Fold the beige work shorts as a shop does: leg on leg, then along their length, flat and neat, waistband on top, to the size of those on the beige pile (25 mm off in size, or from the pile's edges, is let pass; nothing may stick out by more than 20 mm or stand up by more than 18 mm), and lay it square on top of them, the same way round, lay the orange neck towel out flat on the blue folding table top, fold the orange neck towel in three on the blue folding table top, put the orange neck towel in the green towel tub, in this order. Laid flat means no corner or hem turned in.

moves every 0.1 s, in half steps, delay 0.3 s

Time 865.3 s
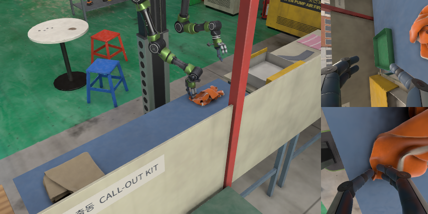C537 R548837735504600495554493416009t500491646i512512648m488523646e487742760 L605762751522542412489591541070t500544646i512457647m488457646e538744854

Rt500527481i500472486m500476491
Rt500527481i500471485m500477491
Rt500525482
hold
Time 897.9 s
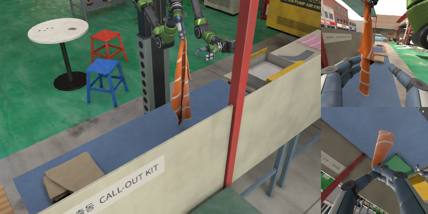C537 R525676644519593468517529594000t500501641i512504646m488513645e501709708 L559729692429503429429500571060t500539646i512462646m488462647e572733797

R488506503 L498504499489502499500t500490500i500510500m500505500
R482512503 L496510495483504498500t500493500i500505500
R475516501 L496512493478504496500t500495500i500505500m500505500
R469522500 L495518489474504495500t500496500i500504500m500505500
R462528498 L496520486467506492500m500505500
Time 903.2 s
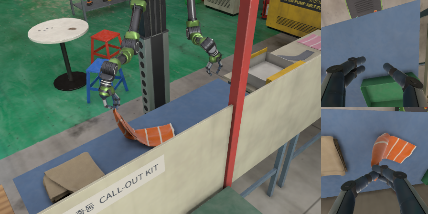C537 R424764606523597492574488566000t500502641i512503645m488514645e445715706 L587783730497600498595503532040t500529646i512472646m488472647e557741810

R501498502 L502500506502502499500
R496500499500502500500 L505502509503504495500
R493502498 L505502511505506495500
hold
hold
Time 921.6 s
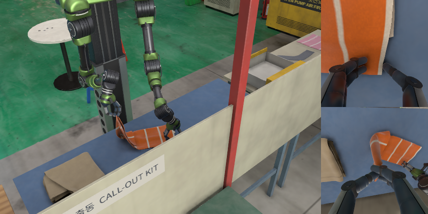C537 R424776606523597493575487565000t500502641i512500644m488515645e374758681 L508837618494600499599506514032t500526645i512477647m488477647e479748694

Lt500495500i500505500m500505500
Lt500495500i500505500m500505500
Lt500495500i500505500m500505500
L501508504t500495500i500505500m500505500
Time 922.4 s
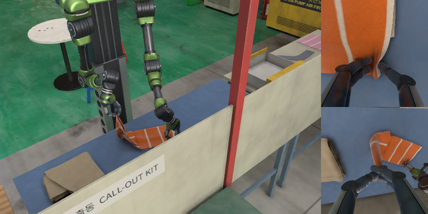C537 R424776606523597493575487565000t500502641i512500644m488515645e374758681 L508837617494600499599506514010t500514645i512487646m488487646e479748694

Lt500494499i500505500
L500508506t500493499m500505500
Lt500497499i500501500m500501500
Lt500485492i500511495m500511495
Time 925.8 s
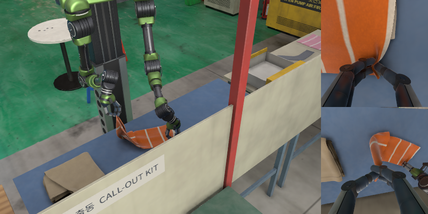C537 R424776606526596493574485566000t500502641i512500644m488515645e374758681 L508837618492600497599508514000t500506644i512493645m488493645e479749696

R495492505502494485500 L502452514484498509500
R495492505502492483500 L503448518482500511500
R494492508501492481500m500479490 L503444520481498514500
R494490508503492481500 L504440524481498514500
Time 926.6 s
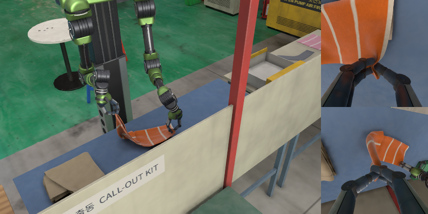C537 R423774607543590498565471570000t500503641i512500644m488515645e373756688 L509821622482596478597522514000t500506644i512493646m488493645e478756714

R491490506502492479500 L505438534477498515500
R491488506501492479500 L504440538477498515500
R492488508501492479500 L505440542477498515500
R494488508502492479500 L504440546477498515500
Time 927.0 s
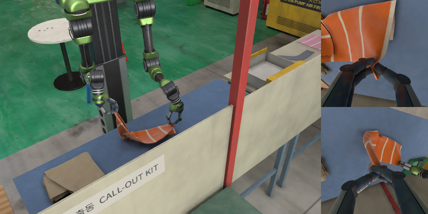C537 R422772608553585502558462572000t500503640i512500644m488515645e374755692 L509811627475591467595530511000t500506644i512493646m488493645e476758724

R494490508502492479500 L505440548478498512500
R493490506502492479500 L506442552478498512500
R493490506502490479500 L507442556479498514500
R493490506502490479500 L506444561477498515500
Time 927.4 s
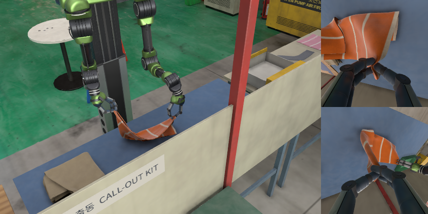C537 R421770609562578506550455574000t500503640i512500644m488515645e377755695 L510801633469584456592539508000t500506644i512493646m488493645e473759733

R493490506502490479500 L505444565477498515500
R493490506502492479500 L506444569477500515500
R491490506502492479500 L505444571479500514500
R493490506502492477500 L506444575479498514500
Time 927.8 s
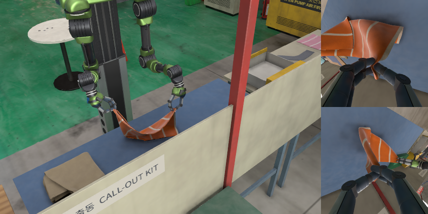C537 R421769610570571510541449576000t500503640i512500644m488515645e380755696 L511793641464577447589545505000t500506644i512493646m488493645e470759739

R493490506502492477500 L506446577479498514500
R493490506502492479500 L508446581477498515500
R493490506502492479500 L506446583476498513500
R493490506502492479500 L507448585478498512500
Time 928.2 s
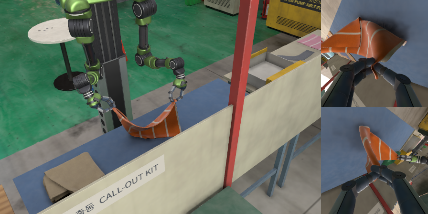C537 R420767611577562514531444576000t500503640i512500644m488515645e383755696 L512784652459567438585552500000t500506644i512493646m488493645e463758746

R493490506502492479500 L507450585478498512500
R493490506503492481500 L506456581480500512500
R493492506502492483500 L506460577482500511500
R495492504502492485500 L505464571484500511500
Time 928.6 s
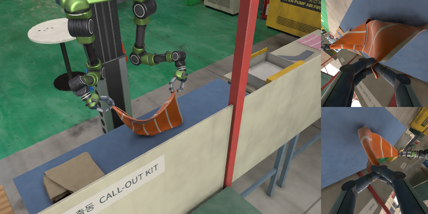C537 R419765612584551519520439577000t500503640i512500644m488515645e387755695 L513774666455554429581558493000t500506644i512493646m488493645e451756748

R497494503500494485500 L505466565486500510500
R497494503501494487500 L503472557488500509500
R497496503501496489500 L504474551489500507500
R497496503502496491500 L503480543491500506500
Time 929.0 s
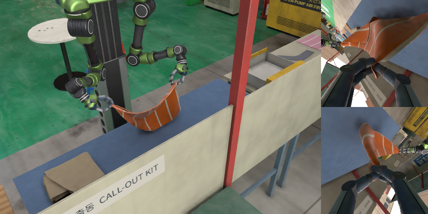C537 R419764612587543523511437577000t500503640i512500644m488515645e388756693 L514768678453545424578562488000t500506644i512493646m488493645e446755743

R497496503502498493500 L504484536493500504500
R497498503501498496500 L502490524495500504500
R499498502 L499494513
hold
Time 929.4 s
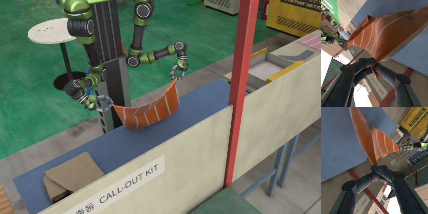C537 R418763613589538525506436576000t500503640i512500644m488515645e389756692 L515765685452539422575564485000t500506644i512493646m488493645e446755739

hold
hold
hold
hold
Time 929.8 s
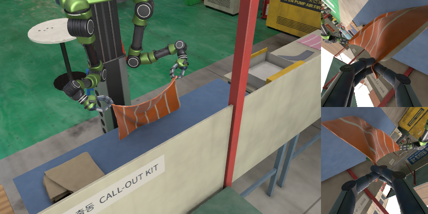C537 R418763613589537526505436576000t500503640i512500644m488515645e389756692 L515764686451537421575564484000t500506644i512493646m488493645e446755738

R498500501 L500500500
hold
hold
R500500500
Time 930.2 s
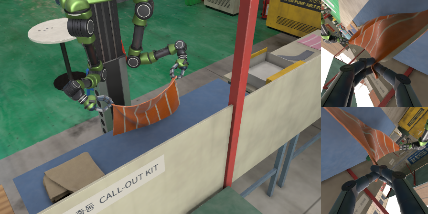C537 R418763613589537526505436576000t500503640i512500644m488515645e389756692 L515764686451537421575564484000t500506644i512493646m488493645e446755738

hold
hold
hold
R498498501
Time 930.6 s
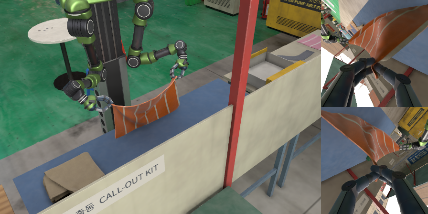C537 R418763613589537526505436576000t500503640i512500644m488515645e389756692 L515764686451537421575564484000t500506644i512493646m488493645e446755738

hold
hold
hold
hold
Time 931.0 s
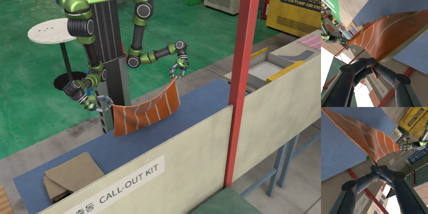C537 R418763613589537526505436576000t500503640i512500644m488515645e389756692 L515764686451537421575564484000t500506644i512493646m488493645e446755738

hold
hold
hold
hold
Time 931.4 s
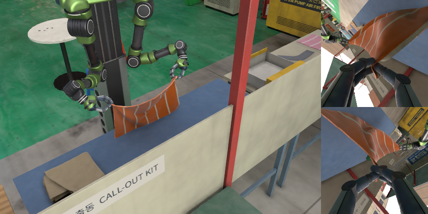C537 R418763613589537526505436576000t500503640i512500644m488515645e389756692 L515764686451537421575564484000t500506644i512493646m488493645e446755738

hold
hold
hold
hold
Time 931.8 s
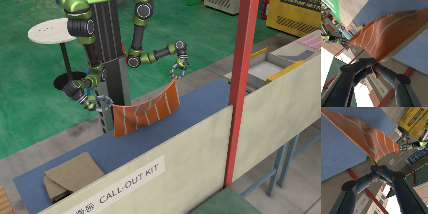C537 R418763613589537526505436576000t500503640i512500644m488515645e389756692 L515764686451537421575564484000t500506644i512493646m488493645e446755738

hold
hold
hold
hold
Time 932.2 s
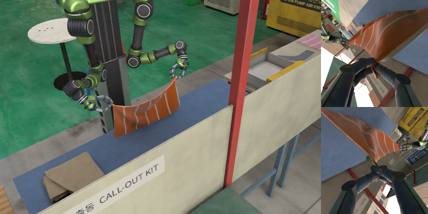C537 R418763613589537526505436576000t500503640i512500644m488515645e389756692 L515764686451537421575564484000t500506644i512493646m488493645e446755738

hold
hold
hold
hold
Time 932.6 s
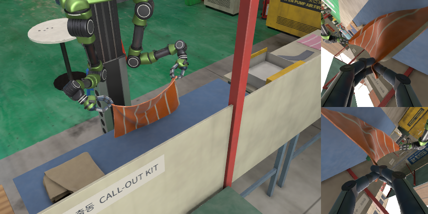C537 R418763613589537526505436576000t500503640i512500644m488515645e389756692 L515764686451537421575564484000t500506644i512493646m488493645e446755738

hold
hold
hold
hold
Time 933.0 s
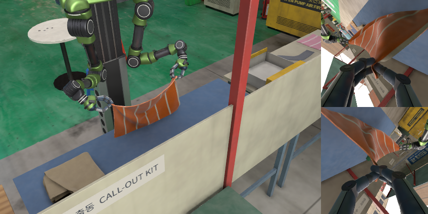C537 R418763613589537526505436576000t500503640i512500644m488515645e389756692 L515764686451537421575564484000t500506644i512493646m488493645e446755738

hold
hold
hold
hold
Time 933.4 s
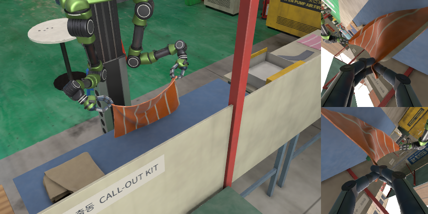C537 R418763613589537526505436576000t500503640i512500644m488515645e389756692 L515764686451537421575564484000t500506644i512493646m488493645e446755738

hold
R495500504 L499500504
R491502506 L498500509
R488502508 L498500515
R486504508 L499502519
R484506509 L499504521
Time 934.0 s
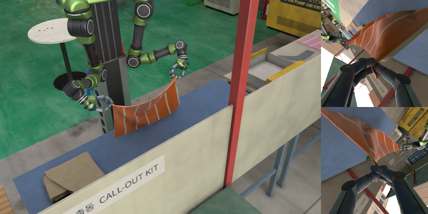C537 R418763613589537526505436576000t500503640i512500644m488515645e389756692 L515764686451537421575564484000t500506644i512493646m488493645e446755738

R484508509 L499506521
R484512509 L501510518
R485516506 L500514516
R488522503 L501518512
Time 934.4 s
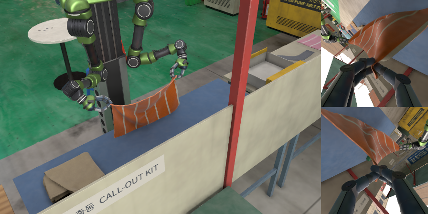C537 R416764614589537526505436576000t500503640i512500644m488515645e390756693 L515765689451537421575564484000t500506644i512493646m488493645e445755737

R496526499501500502500 L504524505502498501500
R502536493503502503500 L509532495504498501500
R510544485504502505500 L513542486507498502500
R518552476504504507500 L519552478509498502500
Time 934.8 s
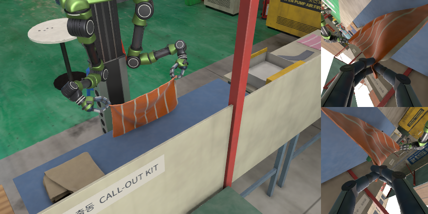C537 R414767615589537526505436576000t500503640i512500644m488515645e391755693 L515767691451537421575564484000t500506644i512493646m488493645e445755736

R523556471504502507500 L523558471509498502500
R524558466505502509500 L525558468509496502500
R524556466505502509500 L526556466509496504500
R526554466506504509500 L526552466509496504500
